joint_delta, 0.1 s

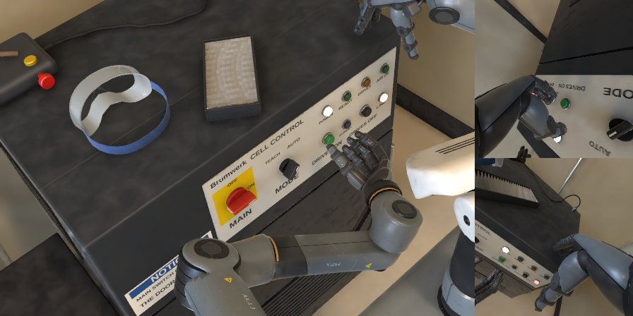R joints 11 84 22 127 82 -91 37, 487 -362 1011, 0 0 -100, 100 0 0, 96, tips 17 -13 122, 29 106 124, 6 107 125, -18 107 121. L joints 78 8 -103 99 -13 -79 -17, 473 -229 823, 97 -3 23, -12 77 62, 55, tips 17 -13 123, 27 -87 125, 6 -82 125, -16 -82 121. Torso joints 478. Camera -74 325 1736, 56 -33 -76, -63 -77 -14

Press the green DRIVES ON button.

R500500498501499501501500 L495472488536499434496503t500502500i500502500m500498500r500498500
